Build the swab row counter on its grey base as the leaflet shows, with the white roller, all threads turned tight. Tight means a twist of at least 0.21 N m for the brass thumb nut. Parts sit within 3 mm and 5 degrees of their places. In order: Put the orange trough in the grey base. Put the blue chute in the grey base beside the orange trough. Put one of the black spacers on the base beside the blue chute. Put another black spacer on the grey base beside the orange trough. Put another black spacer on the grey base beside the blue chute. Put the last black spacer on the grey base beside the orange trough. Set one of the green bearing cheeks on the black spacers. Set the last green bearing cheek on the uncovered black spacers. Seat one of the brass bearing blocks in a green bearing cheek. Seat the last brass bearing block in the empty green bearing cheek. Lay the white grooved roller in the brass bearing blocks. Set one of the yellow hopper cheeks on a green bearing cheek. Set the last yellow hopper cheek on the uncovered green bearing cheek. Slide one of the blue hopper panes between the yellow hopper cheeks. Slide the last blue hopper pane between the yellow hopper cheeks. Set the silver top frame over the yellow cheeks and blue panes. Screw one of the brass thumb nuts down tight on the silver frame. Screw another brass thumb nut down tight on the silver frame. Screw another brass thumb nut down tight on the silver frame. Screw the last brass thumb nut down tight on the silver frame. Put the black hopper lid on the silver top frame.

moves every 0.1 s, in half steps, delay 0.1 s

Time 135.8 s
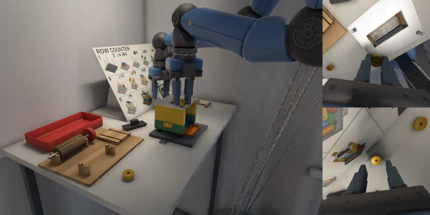C520 R501569469499600500589501546043e575491442 L517551399500600500599500512025e561500332

L500500500500612500500
L500500500500614500500
L501500502500614500500
L501500502500614500500
L501500502500616500500
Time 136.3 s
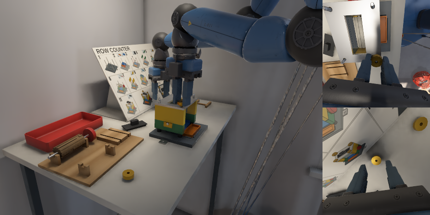C520 R501569469500600500589500546043e575491442 L517551399500600500547500412025e561500332

L501500502500616500500
L501500502499614498500
L501500502500614500500
L501500502500614500500
L501500502500614500500
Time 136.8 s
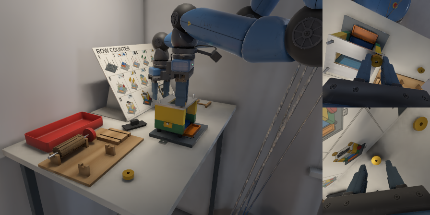C520 R501569469500600500589500546043e575491442 L517551399500600500442500418025e561500333

L501500502500614500500
L501500502500614500500
L501500502500614500500
L501500502500616500500
L503500501500616500500
